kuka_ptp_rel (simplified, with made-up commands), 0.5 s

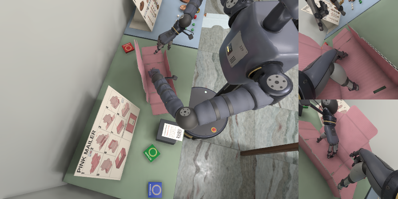R joints 31 81 -63 136 16 -36 56, 416 -230 126, 25 8 -96, 85 46 26, 71, tips 15 -12 123, 15 105 124, 6 44 74, -10 40 66, -21 39 60. L joints 75 16 -111 86 92 -27 -23, 461 -73 14, 2 -3 -100, -5 100 -3, 96, tips 15 13 122, 21 -106 124, 4 -110 125, -12 -107 122, -28 -104 102. Torso joints 694. Base. Camera 546 470 973, -3 -38 -92, -100 6 1

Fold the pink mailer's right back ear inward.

R: PTP_REL {A1 13.77, A2 1.08, A3 -3.03, A4 -16.80, A5 57.06, A6 4.58, A7 -58.08}
R: GRIP(71.5)
L: GRIP(89.4)
L: SET_middle({middle_x 0.0, middle_y 4.1, middle_z -1.0})
